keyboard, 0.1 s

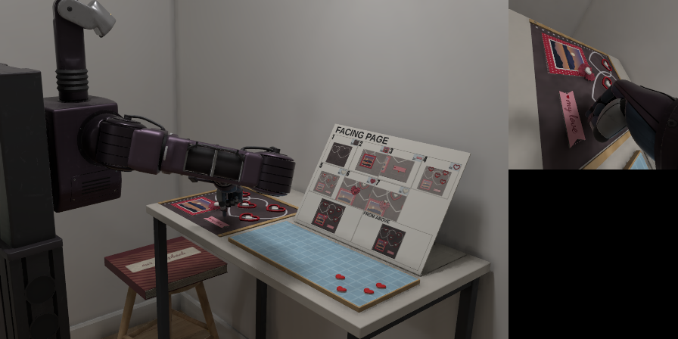R -73 536 1433, 1 100 2, 16 -2 99, 0, tips 18 37 68, 15 40 105, 5 36 63, -9 34 55, -19 33 50. Base. Camera 564, 0 27 96, 100 -1 0

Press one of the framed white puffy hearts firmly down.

> d13 w6
